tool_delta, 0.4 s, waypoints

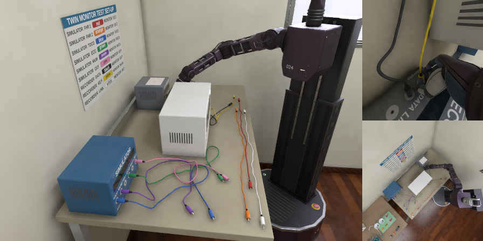R -101 618 1336, -69 63 36, -13 39 -91, 2, tips 16 29 90, 16 49 92, 5 37 53, -8 35 47, -18 35 43. Base. Camera 666, -2 49 87, 100 4 0

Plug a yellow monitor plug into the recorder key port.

R497498504491500510498t502519488i504480486m500500500r499501499l500500500 B500500500
